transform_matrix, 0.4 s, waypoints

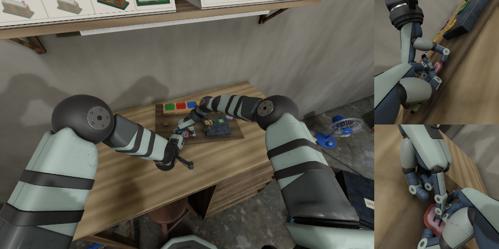R 577 -63 5, -11 1 -99, 18 98 -1, 24, tips 14 14 90, 13 65 91, 5 36 59, -8 34 53. L 529 -32 1, 32 -9 -94, -90 29 -34, 0, tips 27 -65 79, 25 -98 99, 5 -34 54, -8 -32 49. Base. Head -8 48. Camera 128 -11 591, 66 -9 -74, -14 -99 0
right matrix: -0.977 0.178 -0.114 0.577 0.178 0.984 0.011 -0.063 0.115 -0.010 -0.993 0.005; gripper: 0.024; thumb: 0.014 0.014 0.090; index: 0.013 0.065 0.091; middle: 0.005 0.036 0.059; ring: -0.008 0.034 0.053
left matrix: -0.302 -0.896 0.325 0.529 -0.953 0.289 -0.088 -0.032 -0.015 -0.336 -0.942 0.001; gripper: 0.000; thumb: 0.027 -0.065 0.079; index: 0.025 -0.098 0.099; middle: 0.005 -0.034 0.054; ring: -0.008 -0.032 0.049
base: 0.000 0.000 0.000
head: -0.139 0.837

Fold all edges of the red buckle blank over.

right matrix: -0.977 0.177 -0.118 0.578 0.178 0.984 0.002 -0.063 0.117 -0.019 -0.993 0.009; gripper: 0.008; thumb: 0.014 0.022 0.089; index: 0.015 0.058 0.090; middle: 0.006 0.036 0.055; ring: -0.008 0.034 0.051
left matrix: -0.307 -0.914 0.266 0.525 -0.951 0.303 -0.058 -0.030 -0.028 -0.270 -0.962 -0.013; thumb: 0.027 -0.065 0.080; index: 0.023 -0.071 0.106; middle: 0.005 -0.034 0.055
